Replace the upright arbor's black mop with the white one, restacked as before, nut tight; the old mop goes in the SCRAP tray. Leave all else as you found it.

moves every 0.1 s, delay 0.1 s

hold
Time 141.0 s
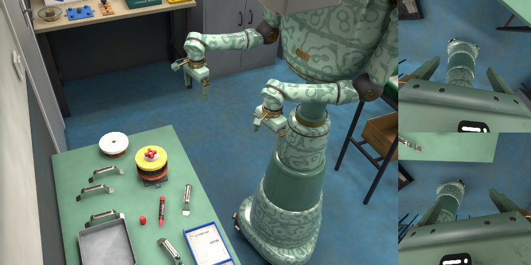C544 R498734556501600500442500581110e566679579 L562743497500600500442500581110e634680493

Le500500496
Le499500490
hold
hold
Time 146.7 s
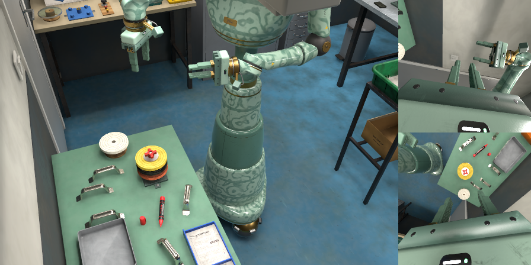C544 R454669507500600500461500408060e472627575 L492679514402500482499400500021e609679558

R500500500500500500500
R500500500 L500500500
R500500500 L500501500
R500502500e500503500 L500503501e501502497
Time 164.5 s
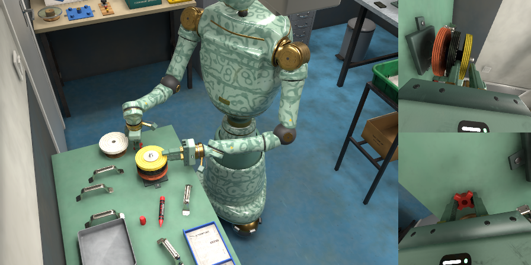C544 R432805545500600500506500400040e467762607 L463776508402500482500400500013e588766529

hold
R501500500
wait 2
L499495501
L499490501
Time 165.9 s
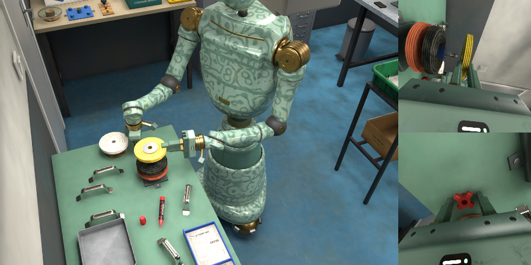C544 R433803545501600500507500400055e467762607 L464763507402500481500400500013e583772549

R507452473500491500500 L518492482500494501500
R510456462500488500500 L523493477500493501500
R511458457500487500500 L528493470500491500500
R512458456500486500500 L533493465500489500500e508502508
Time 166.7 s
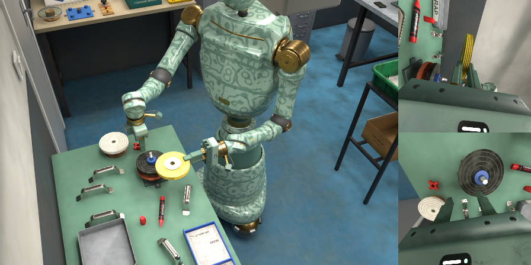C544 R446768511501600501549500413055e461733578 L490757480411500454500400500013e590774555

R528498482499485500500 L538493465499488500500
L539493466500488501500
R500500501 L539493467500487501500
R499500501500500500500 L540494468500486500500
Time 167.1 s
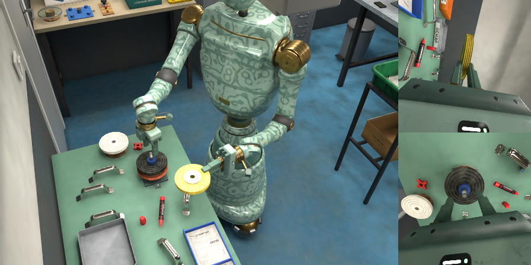C544 R453767506501600500560500420055e466732574 L508755464421500438500400500013e591774556

L542494469499487500500
L542494469499487501500
L536496473500488501500
L529498479500490500500
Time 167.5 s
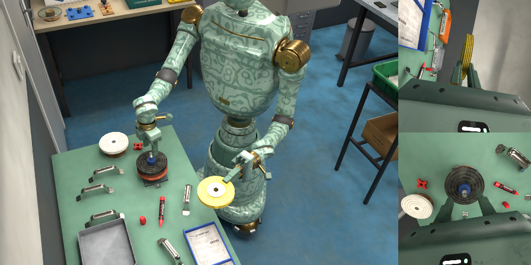C544 R453767506500600500561500420055e466731574 L526753451435500424500400500013e591774556

L522499485500493500500
L516499489500495500500
R501499501 L508499494
L502498499499499501500
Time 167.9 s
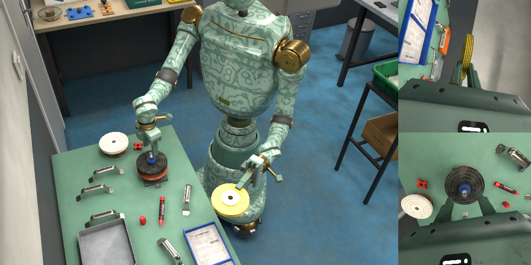C544 R453767506500600500560500420055e466731574 L533753446441500419500400500013e590773555

L500498501
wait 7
R500499501
hold
hold
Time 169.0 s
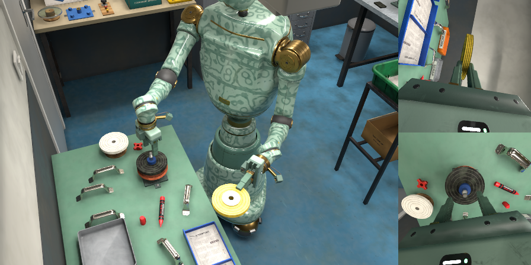C544 R453767506500600500560500420055e466731574 L533753446441500419500400500013e590773555

hold
R500515500e503506502
R499529499e508511502
R499530499e510511502
R500523500e509508502
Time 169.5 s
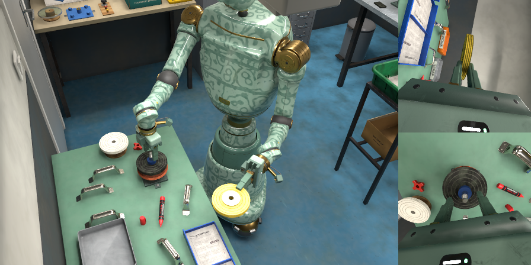C544 R453777506501600501561500420055e468735575 L533753446441500419500400500013e590774555

R500517501
R500512501
R500506500
hold
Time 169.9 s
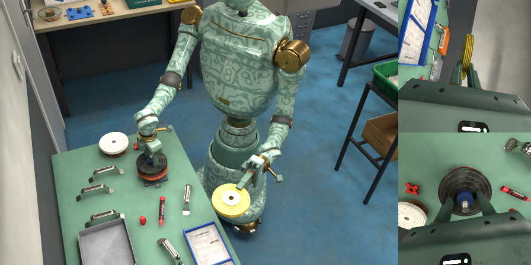C544 R453783506501600500561500420055e471736575 L533753446441500419500400500013e590774555

hold
R500499501500500500460
R500499501500500500460
R500499501500500500460
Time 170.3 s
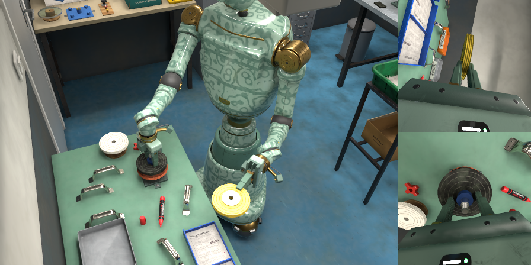C544 R453783506501600500561500420033e471736575 L533753446441500419500400500013e590774555

R500500501500500500490
R500500500500500500490
R500500500500500500490
hold
hold
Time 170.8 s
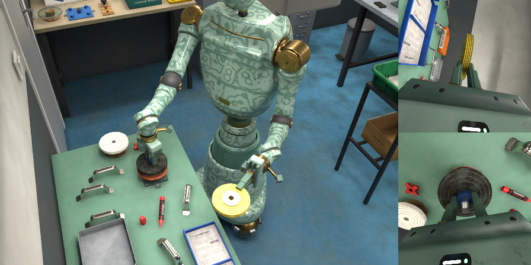C544 R452783506501600501561500420033e471736575 L533753446441499419500400500013e590774555

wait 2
R501483501
R501467502
R500462503
R497465506500497500500
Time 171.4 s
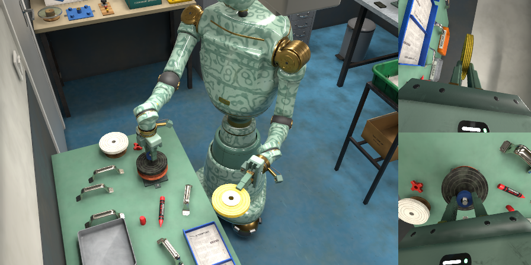C544 R453772506500600500560500420033e467734575 L533753446441499419500400500013e590774555

R486480518500486500500
R478499532500476500500e464511530
R486519541500473499500
R499533544501476499500
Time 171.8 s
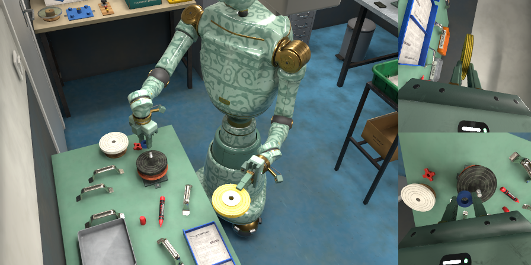C544 R446768516499600499578500438033e457735582 L533753446441499419500400500013e590774555

R507539544501477500500
R508540544501477500500
R507541545501478500500e506534545
R507541542500480500500e516534542
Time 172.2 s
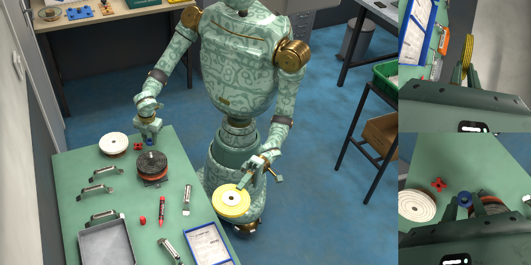C544 R449788538500600500596500473033e454754606 L533753446441500419500400500013e590774555

R505539530500485500500e523528531
R503536518501491500500e528521517
R502527508
R501517503
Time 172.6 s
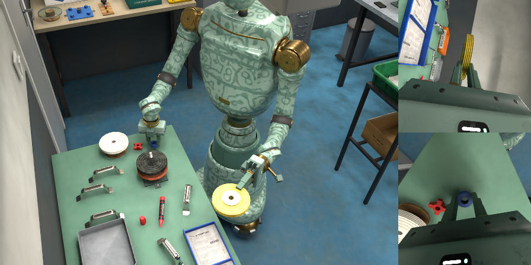C544 R451803547501600501599500488033e464764615 L533753446441499419500400500013e590773555

R500507501
R500502500500500500519
hold
hold
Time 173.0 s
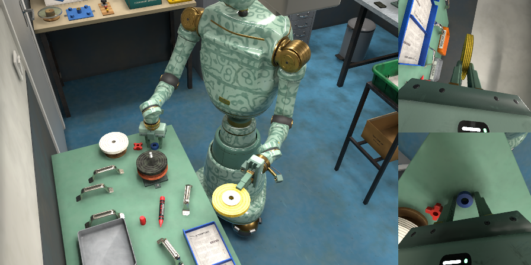C544 R450805547500600501599500488052e465764616 L533753446441500419500400500013e590773555

hold
R501500500
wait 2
R504483495498499504500
R507467489496499510469
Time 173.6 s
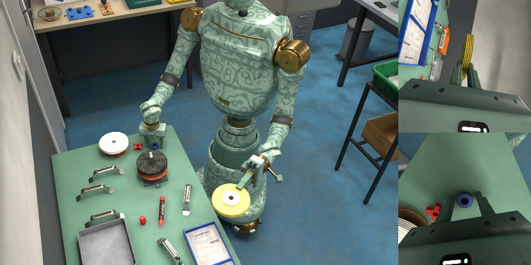C544 R451802546498600500599502489052e464764615 L533753446441500419500400500013e590774555

R512469483493499517500
R516479477491498521500
R519483474490497523500
R519482474490497524500
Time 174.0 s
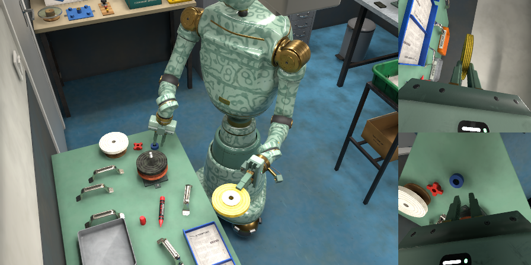C544 R457792538473596489596526490021e465763613 L533753446441499419500400500013e590773555

R518482475491498524500
R517484476492497525500
R515487479493496525500e512498485
R514490481494496526500e511498487
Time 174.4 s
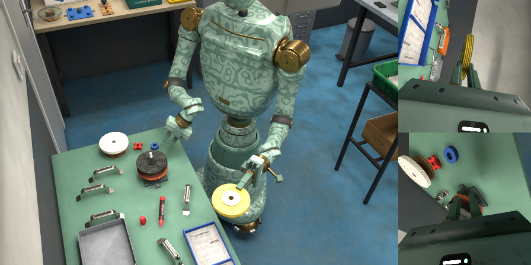C544 R465784526437573474577562488021e473763604 L533753446441500419500400500013e590774555

R512493484496495526500
R510495487499494526500
R508499490501494527500
R507502491502494528500
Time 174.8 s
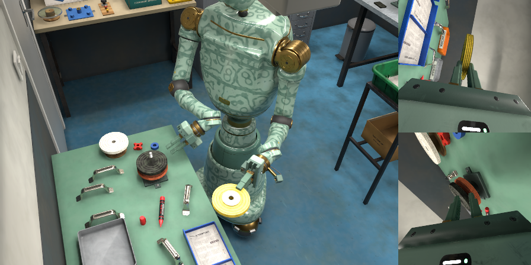C544 R470782519416542466547588492021e479762600 L533753446441500419500400500013e590774555

R506504492503494528500
R506504493503494527500e510497492
R506503495503495523500e508497492
R504502497502497517500
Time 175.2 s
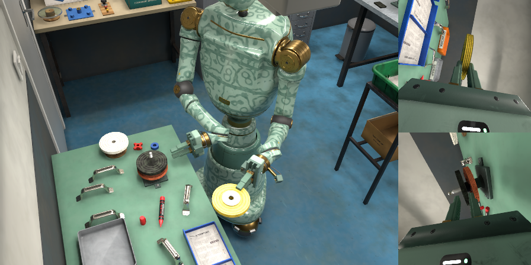C544 R472784516409507459508600499021e484761596 L533753446441500419500400500013e590774555

R502501498501498509500
R501500499
hold
hold
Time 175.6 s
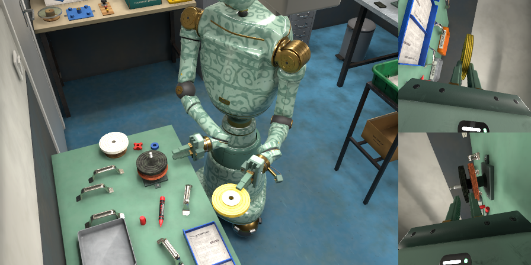C544 R473784515409500457500600500021e485761596 L533753446441499419500400500013e590774555

hold
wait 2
R493500498
R486501494
R483501493
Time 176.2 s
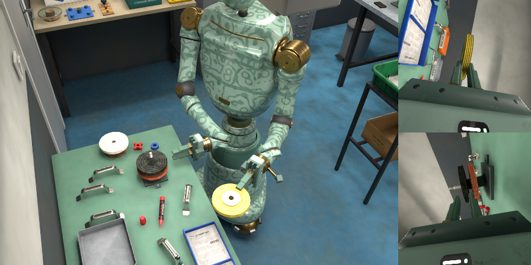C544 R471785515409500458500600500021e483761595 L533753446441499419500400500013e590774555

R484500493
R484499493
R485499494
R490499496
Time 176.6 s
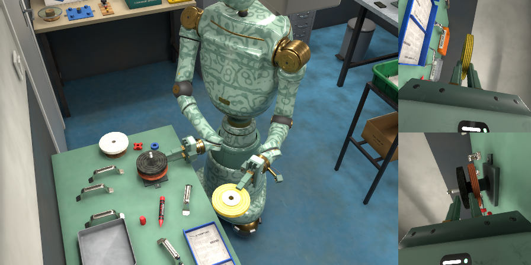C544 R464785512409500458500600500021e481759594 L533753446441499419500400500013e590774555

hold
hold
R501500501500500500479
hold
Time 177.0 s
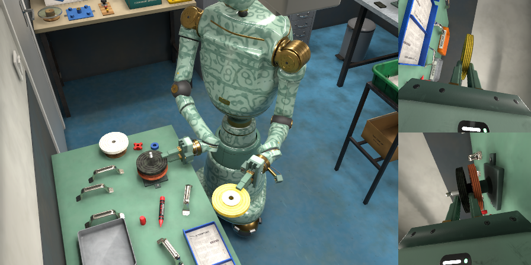C544 R462785510409500458500600500021e480759593 L533753446441499419500400500013e590774555

hold
hold
hold
hold
R501486500
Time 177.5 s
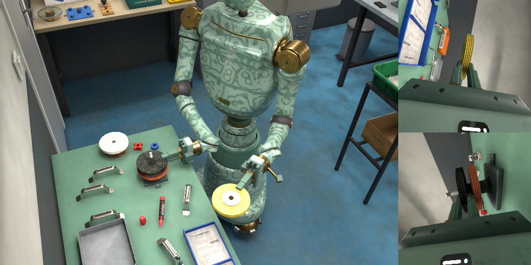C544 R462785511409500458500600500013e480759593 L533753446441499419500400500013e590774555

R501473500e487498502
R500468501e486497502
R500468501e490498502
R500468501e493498501
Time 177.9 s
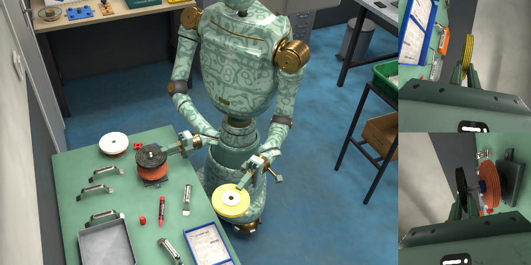C544 R462774510410501457501600500013e476758594 L533753446441499419500400500013e590774555

R500470501e494498500
R500482501
R500494500
hold
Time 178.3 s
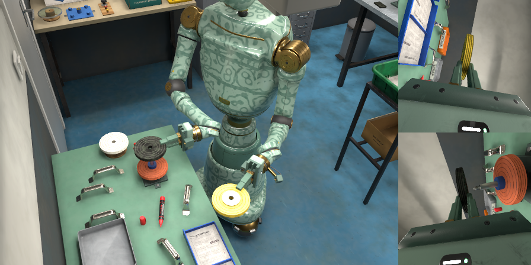C544 R462764510409500458500600500013e473757595 L533753446441500419500400500013e590774555

hold
R500499501
B502502504
B506506511
B511511519
